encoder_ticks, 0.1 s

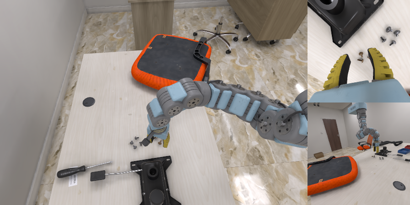R joints 11 4 31 29 70 -38 128, 507 -172 69, -1 0 -100, 91 -42 -1, 51. Torso joints 282. Base. Camera 548 226 854, -4 -62 -78, -100 8 -2
2168,2098,2405,2374,2848,1617,3505,51,282,0,0,2048

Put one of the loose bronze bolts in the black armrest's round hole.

2143,2088,2405,2365,2821,1633,3491,50,282,0,0,2048
